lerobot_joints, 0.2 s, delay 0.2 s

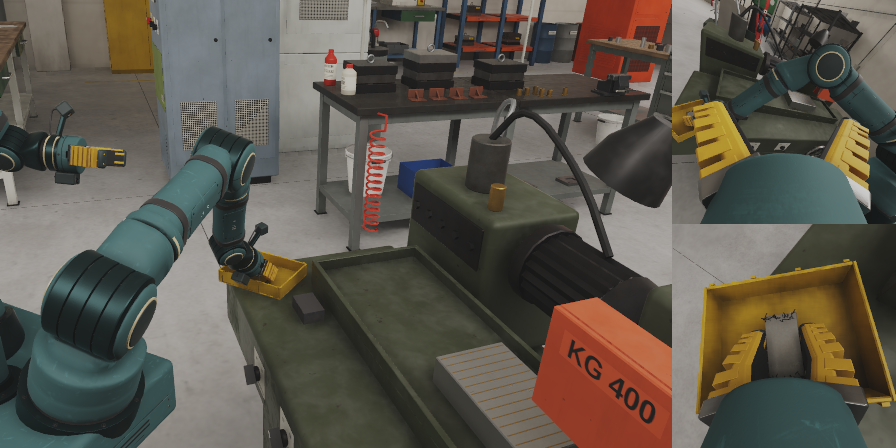R joints -12 75 -5 83 43 -29 138, 724 -31 -14, 73 -2 -68, -3 -100 0, 32. L joints -2 6 -18 145 89 67 42, 406 100 356, 43 -90 -7, -85 -43 31, 87. Torso joints 119. Camera -409 -683 732, 84 34 -42, 39 -92 5
{"right_j1.pos": -11.8, "right_j2.pos": 74.5, "right_j3.pos": -4.9, "right_j4.pos": 82.5, "right_j5.pos": 42.6, "right_j6.pos": -29.1, "right_j7.pos": 138.5, "right_grip.pos": 37, "left_j1.pos": -2.0, "left_j2.pos": 5.5, "left_j3.pos": -17.8, "left_j4.pos": 144.7, "left_j5.pos": 89.4, "left_j6.pos": 66.6, "left_j7.pos": 41.8, "left_grip.pos": 100, "t1.pos": 118.6}

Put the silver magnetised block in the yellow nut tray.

{"right_j1.pos": -11.8, "right_j2.pos": 74.8, "right_j3.pos": -5.0, "right_j4.pos": 82.3, "right_j5.pos": 42.2, "right_j6.pos": -29.0, "right_j7.pos": 139.0, "right_grip.pos": 61, "left_j1.pos": -2.0, "left_j2.pos": 5.7, "left_j3.pos": -17.8, "left_j4.pos": 144.8, "left_j5.pos": 89.5, "left_j6.pos": 66.7, "left_j7.pos": 41.6, "left_grip.pos": 100, "t1.pos": 119.2}
